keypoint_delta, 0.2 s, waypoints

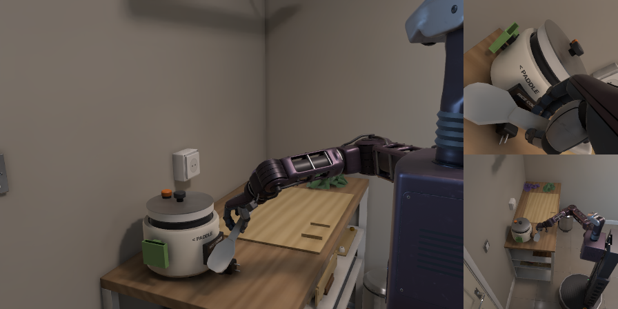R 4 423 980, 2 98 20, -81 -11 58, 16, tips 13 27 103, 19 56 105, 5 55 105, -9 36 47, -18 35 43. Base. Camera 588, -1 22 97, 100 3 0

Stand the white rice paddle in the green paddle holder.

R499500499488498509512501492t502525489i499488496m500487494r500500500l500500500 B512549481
